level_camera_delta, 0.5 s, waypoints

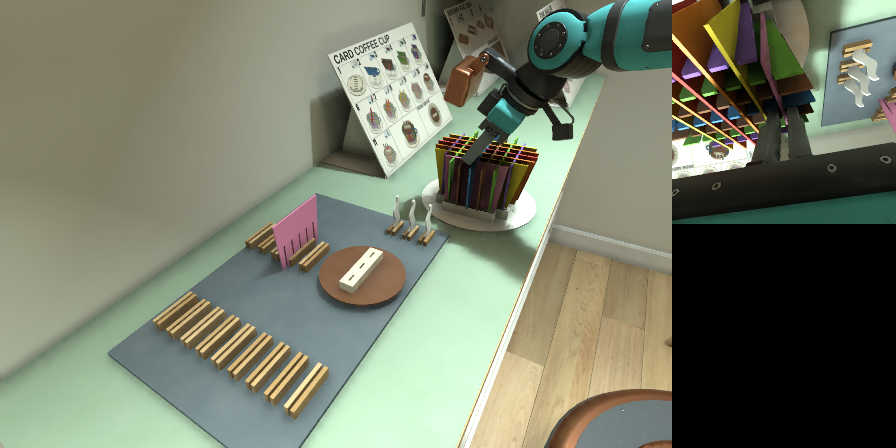R 231 331 676, -42 87 27, -54 0 -84, 9. Camera 462, -3 57 82, 100 5 0

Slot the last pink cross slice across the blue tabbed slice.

R457467487500525500501
